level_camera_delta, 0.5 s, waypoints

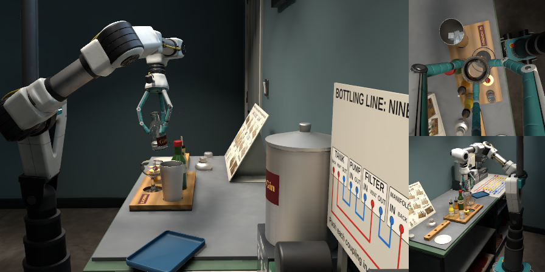R -170 240 1316, 0 97 -26, -74 18 65, 51, tips 0 -34 198, 28 14 199, -28 14 198. Base. Camera 481, 0 19 98, 100 2 0

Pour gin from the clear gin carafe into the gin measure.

R530495367492509505485t501530492i466474486m525482490 B500500500
